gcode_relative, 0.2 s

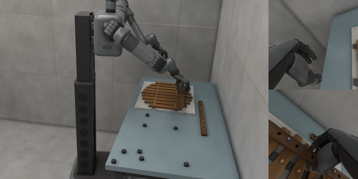R 544 32 75, 0 0 -100, 99 -17 0, 26, tips 17 25 123, 25 68 124, 6 68 125, -14 43 56. L 432 433 164, 0 -1 -100, -86 -50 1, 40, tips 17 -18 124, 26 -75 124, 6 -75 125, -13 -40 66. Base. Camera 188 -1777 814, 1 93 -38, 100 0 4

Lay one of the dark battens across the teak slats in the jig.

T1 G91 G1 X-14.8 Y37.3 Z-1.2 A0.0 B0.0 C0.0 S10.9
T2 G91 G1 X0.0 Y0.0 Z0.0 A0.0 B0.0 C0.0 S39.7
